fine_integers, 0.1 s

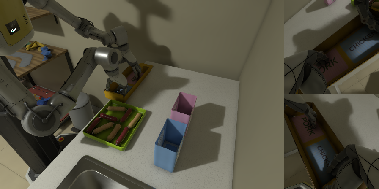R 472 -42 50, -49 19 -85, 87 6 -49, 31, tips 14 22 135, 25 68 136, 7 70 135, -11 79 131. L 536 150 35, -31 18 -93, -82 46 36, 104, tips 7 27 125, 25 -130 124, 6 -128 124, -11 -130 120. Base. Camera 575 -757 607, 5 77 -64, 100 -8 -1
47205,-4185,5010,-18488,-18629,2984,3069,1384,2201,13455,2469,6781,13559,651,7001,13502,-1074,7910,13146,53617,15017,3478,14793,-25251,-4713,10370,673,2695,12523,2488,-13008,12354,639,-12831,12363,-1125,-13039,12010,0,0,0

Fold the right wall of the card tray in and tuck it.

46698,-4212,3145,-18786,-18583,2885,1576,1528,3055,13423,2465,6775,13560,649,7008,13499,-1170,7813,13080,53450,15281,2247,14540,-24698,-5491,10370,679,2845,12445,2493,-12969,12381,384,-14531,11966,-1115,-12967,12010,9,12,0
